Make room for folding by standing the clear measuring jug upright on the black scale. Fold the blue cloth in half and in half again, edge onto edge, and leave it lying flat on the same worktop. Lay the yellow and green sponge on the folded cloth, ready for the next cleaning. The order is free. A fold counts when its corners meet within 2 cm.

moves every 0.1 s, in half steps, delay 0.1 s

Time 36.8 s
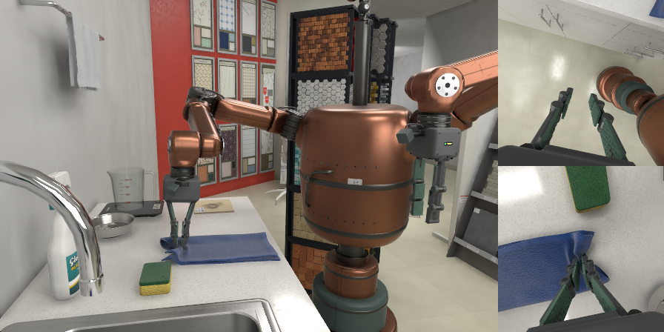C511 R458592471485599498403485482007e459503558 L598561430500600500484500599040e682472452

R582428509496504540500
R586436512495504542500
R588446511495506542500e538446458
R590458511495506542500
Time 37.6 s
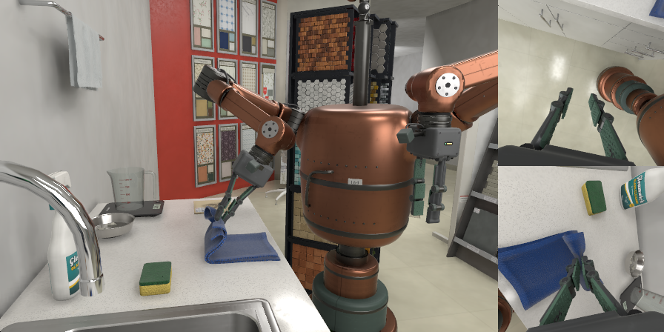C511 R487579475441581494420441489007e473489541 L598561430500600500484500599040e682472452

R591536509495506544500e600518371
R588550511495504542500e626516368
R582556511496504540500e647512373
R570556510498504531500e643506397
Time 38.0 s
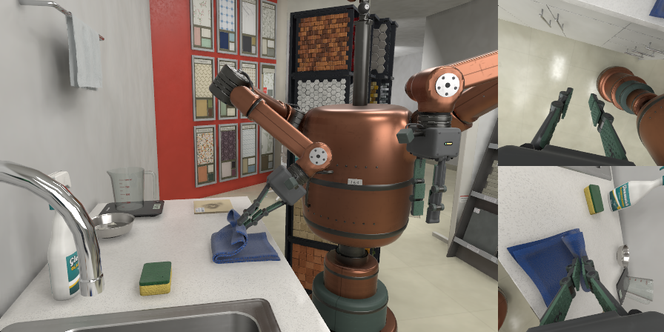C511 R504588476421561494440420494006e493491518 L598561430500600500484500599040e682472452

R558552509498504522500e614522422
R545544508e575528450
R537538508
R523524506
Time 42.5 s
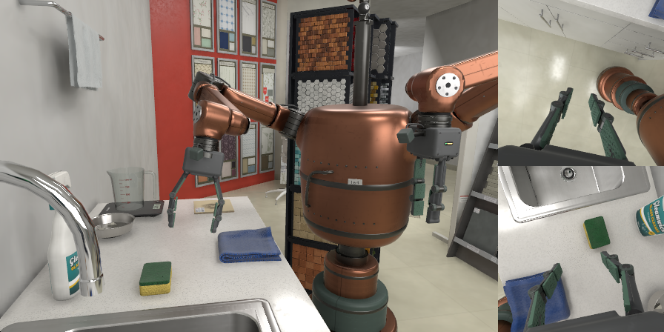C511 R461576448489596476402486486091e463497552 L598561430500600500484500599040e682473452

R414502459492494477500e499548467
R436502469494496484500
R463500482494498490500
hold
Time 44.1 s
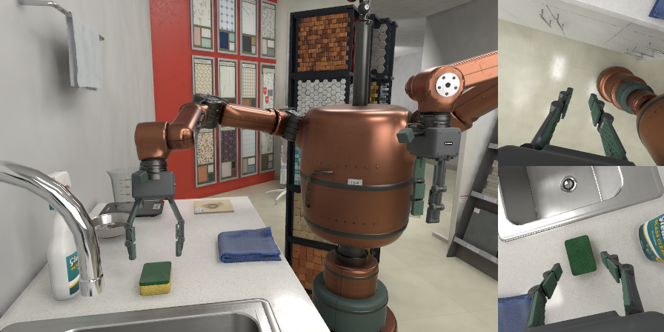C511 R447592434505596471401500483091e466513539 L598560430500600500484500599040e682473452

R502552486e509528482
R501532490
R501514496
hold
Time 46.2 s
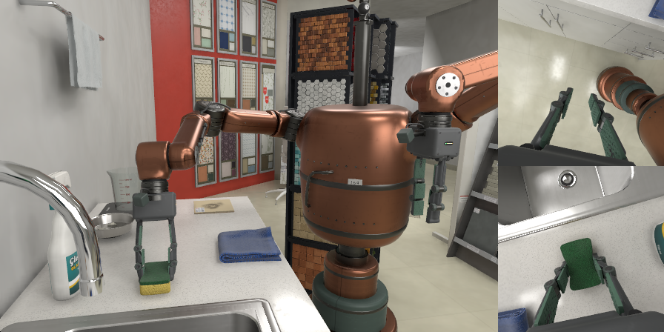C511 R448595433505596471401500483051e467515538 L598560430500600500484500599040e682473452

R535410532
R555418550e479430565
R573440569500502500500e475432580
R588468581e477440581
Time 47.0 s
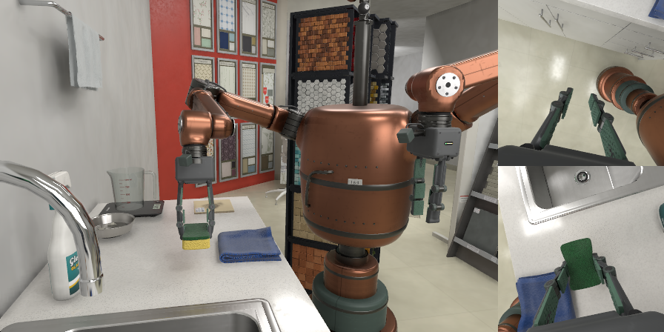C511 R475581457503595470401499485051e460497561 L598560430500600500484500599040e682473452

R597500588501502498500e493476558
R593504585e495480550
R587510579503502497500e498482539
R573518567e497492528
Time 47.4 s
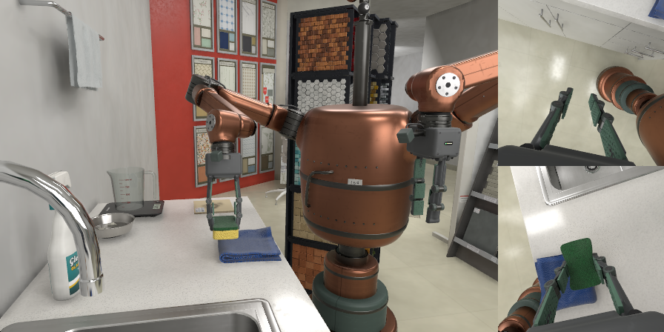C511 R490582471503595470401499487051e459493571 L598560430500600500484500599040e682473452

R558530553e493506519
R544542538501500498500e492518508
R534552530e492524500
R525554521
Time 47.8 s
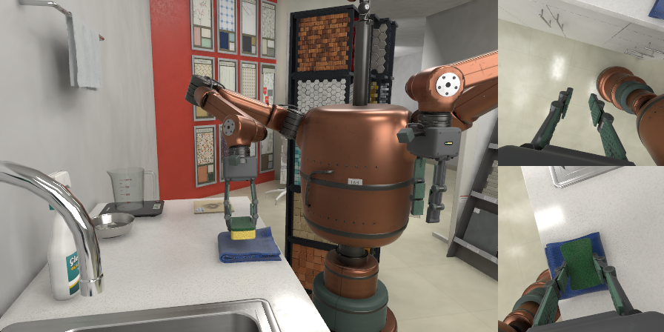C511 R498589478504595470401500487051e458495573 L598560430500600500484500599040e682472452

R517550515
R510534509
hold
hold
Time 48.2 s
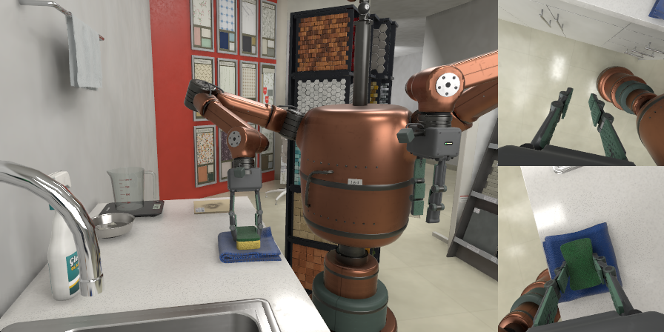C511 R500594479504595470401500487051e457499572 L598560430500600500484500599040e682473452

hold
hold
R500500500500500500530
hold
hold
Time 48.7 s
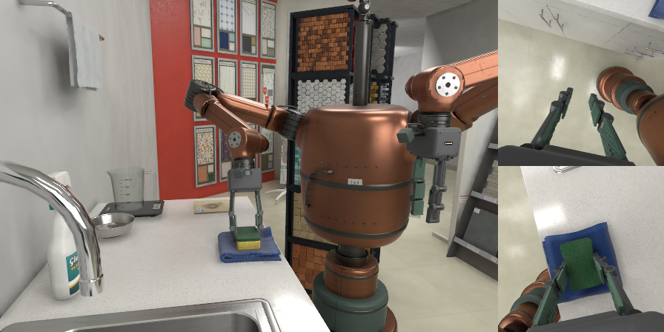C511 R500594479504595470401500487062e457499572 L598560430500600500484500599040e682473452

hold
hold
hold
R499496502
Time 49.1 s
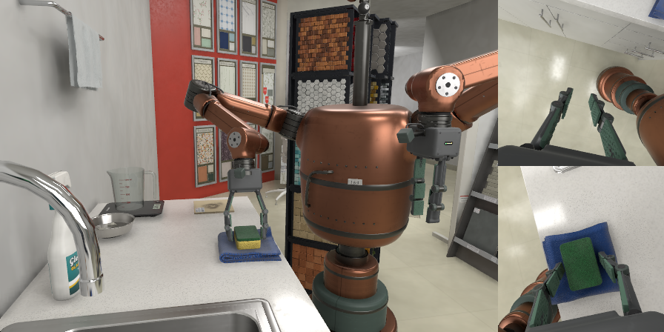C511 R500594479504595470401500487081e457499572 L598560430500600500484500599040e682473452

R498476506
R499450510
R497416518
R496394530e515442554
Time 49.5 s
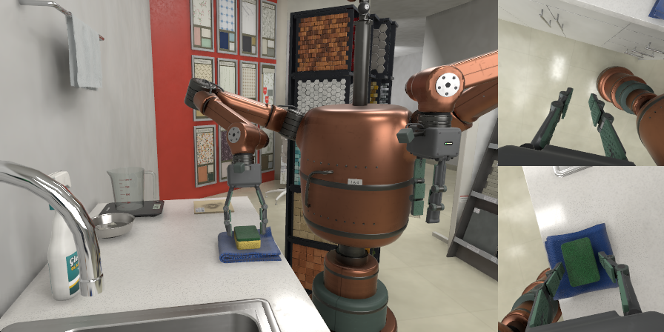C511 R499585481504595470401500487081e457495575 L598560430500600500484500599040e682473452

R488386546
R481388565
R474402584
R468412597
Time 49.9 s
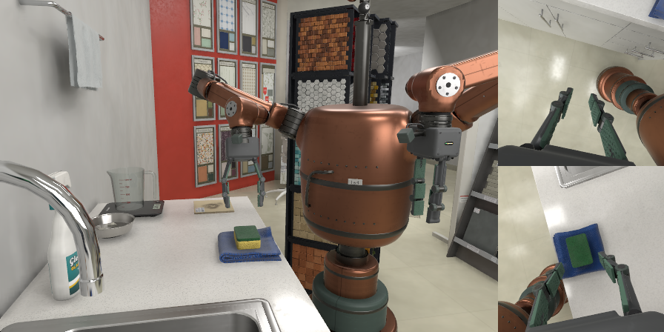C511 R496568490504595470401500487081e459487591 L598560430500600500484500599040e682472452

R467424603
R467430601
R472444584
R479460563
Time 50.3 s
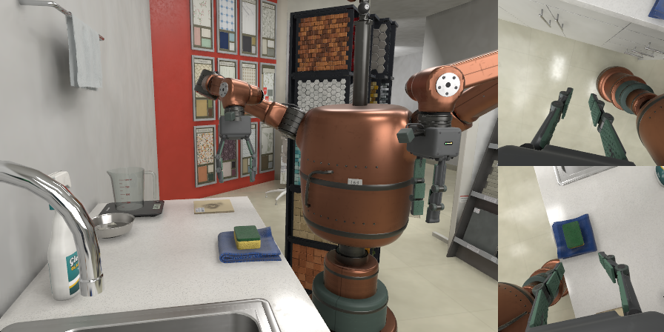C511 R491556507504595469401500487081e463488613 L598560430500600500484500599040e682473452

R488478536
R493490517
hold
hold
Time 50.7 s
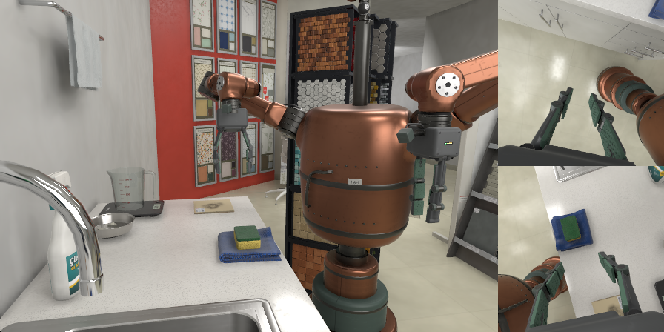C511 R489553511504595470401500487081e464489618 L598560430500600500484500599040e682473452

hold
hold
hold
hold
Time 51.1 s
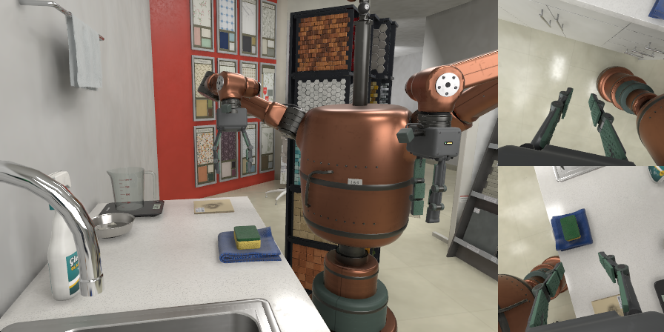C511 R489553511504595470401500487081e464488618 L598560430500600500484500599040e682472452

hold
hold
hold
hold
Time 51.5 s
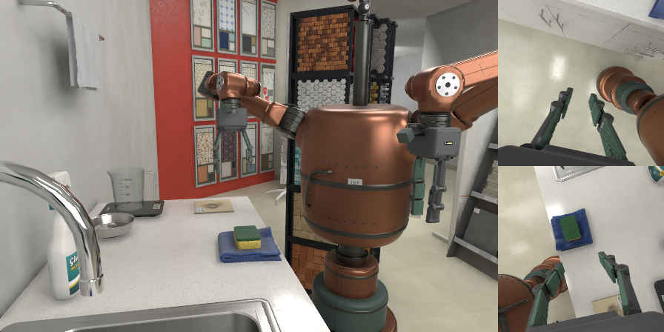C511 R489553511504595470401500487081e464488618 L598560430500600500484500599040e682472452

done
